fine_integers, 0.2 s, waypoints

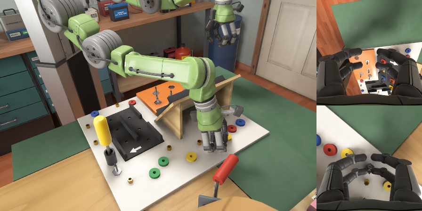R 634 -302 29, 31 0 -95, -1 -100 0, 8, tips 18 -12 131, 18 11 130, -18 11 130, -18 -11 130. L 585 69 204, 1 0 -100, 65 -76 0, 30, tips 18 23 131, 18 -23 131, -18 -23 131, -18 23 131. Base. Camera 636 -791 529, -29 76 -59, 95 31 -7
63388,-30216,2857,-31016,134,-4873,774,1842,-1244,13071,1842,1130,13035,-1842,1113,13045,-1842,-1110,13037,58507,6918,20425,29459,10880,93,2995,1842,2274,13079,1842,-2320,13072,-1842,-2319,13074,-1842,2320,13072,0,0,0

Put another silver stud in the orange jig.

63353,-30176,2856,-31018,136,-4882,0,1842,-587,13027,1842,470,13087,-1842,1151,13087,-1842,-1124,13071,58493,6962,20422,29528,10905,151,2979,1842,2258,13074,1842,-2294,13097,-1842,-2294,13097,-1842,2294,13098,61,-33,8
